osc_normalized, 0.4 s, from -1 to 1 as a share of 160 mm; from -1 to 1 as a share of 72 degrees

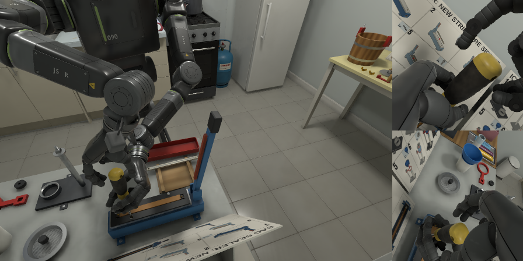R 547 -201 268, 12 9 -99, -41 -90 -13, 57, tips 15 11 124, 24 83 125, 6 83 125, -10 40 66, -21 39 60. L 564 -231 190, 40 -90 -17, -92 -40 0, 8, tips 15 -35 125, 24 -58 125, 7 -58 125, -10 -40 66, -22 -39 60. Base. Camera 877 -176 659, -63 38 -68, 52 85 -1

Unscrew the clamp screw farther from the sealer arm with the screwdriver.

[-0.018, -0.007, -0.084, 0.005, -0.013, 0.000, 0.14, 0.001, 0.031, 0.000, 0.000, -0.040, 0.000, 0.000, -0.039, 0.000, 0.000, 0.000, 0.000, 0.000, 0.000, 0.000, 0.000, 0.000, 0.000, 0.000, 0.000, 0.000, 0.84, 0.000, 0.000, 0.000, 0.000, 0.000, 0.000, 0.000, 0.000, 0.000, 0.000, 0.000, 0.000, 0.000, 0.000, 0.000, 0.000, 0.000, 0.000]
